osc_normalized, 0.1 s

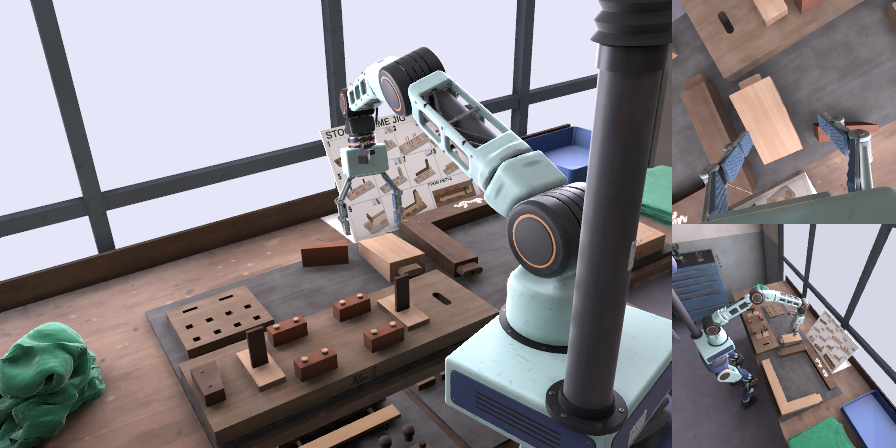R 582 -224 111, -21 12 -97, 52 86 0, 110. Base. Camera -295 712 731, 66 -62 -43, -71 -70 -7

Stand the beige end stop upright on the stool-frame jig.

[0.000, 0.000, 0.000, 0.000, 0.000, 0.000, -0.60, -0.026, -0.102, 0.029]
